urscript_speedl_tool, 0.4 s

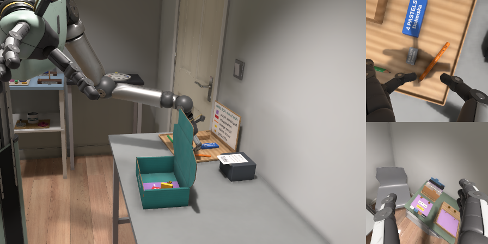R -185 135 484, 56 50 -66, -58 -34 -74, 126, tips 0 -75 145, 23 74 147, 0 74 147, -23 74 147. L 96 644 1402, 24 94 24, 55 7 -83, 44, tips 0 35 133, 23 -102 129, 0 -27 131, -23 -103 129. Base. Camera 695, 3 35 94, 100 -8 0

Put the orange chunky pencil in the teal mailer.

speedl(in_tool([0.000, 0.000, 0.000, 0.00, 0.00, 0.00]), a=5) # right
rq_move(0) # right
set_thumb([0.000, 0.000, 0.000]) # right
set_index([0.000, 0.000, 0.000]) # right
set_middle([0.000, 0.000, 0.000]) # right
set_ring([0.000, 0.000, 0.000]) # right
speedl(in_tool([0.010, 0.007, 0.004, 0.10, -0.10, -0.28]), a=5) # left
rq_move(171) # left
set_thumb([0.000, 0.012, 0.007]) # left
set_index([0.000, -0.003, -0.001]) # left
set_middle([0.000, 0.001, 0.000]) # left
set_ring([0.000, -0.002, 0.000]) # left
set_base([0.000, 0.000, 0.000])
